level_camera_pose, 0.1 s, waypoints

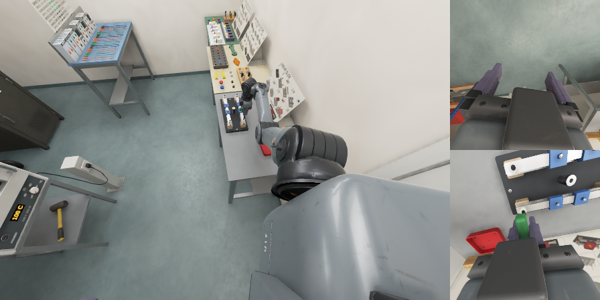R 133 750 727, 0 100 5, -14 -5 99, 20. L -469 703 -243, 0 100 0, 22 0 98, 94. Base. Head -77 60. Camera 1754, 0 87 50, 100 0 0
R533688432500600505486495599020 L383676189500600500522500598094 B500500500 E500500

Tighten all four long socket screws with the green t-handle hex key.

R533688432500600504488496599011
